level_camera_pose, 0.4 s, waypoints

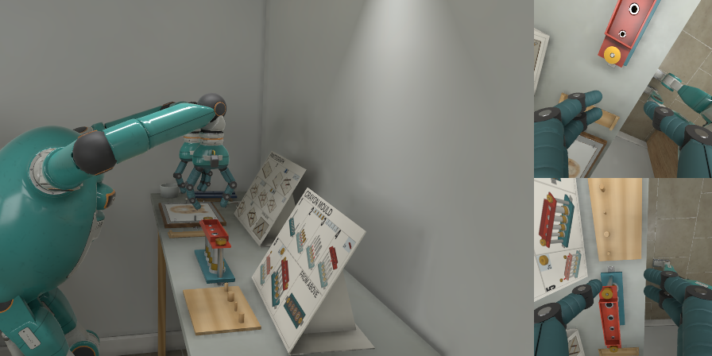R -130 320 1296, 0 100 1, -96 0 -27, 50, tips 0 -34 145, 12 33 146, -12 33 147. L -221 363 1649, 1 100 0, -77 0 -64, 50, tips 0 34 145, 12 -33 146, -12 -33 146. Camera 1392, 1 19 98, 100 -4 0
R468580574500600501404500473050t500500500i500500500m500500500 L445591662501600500423500436050t500500500i500500500m500500500

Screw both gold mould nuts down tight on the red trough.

L444590662500600500423500436050
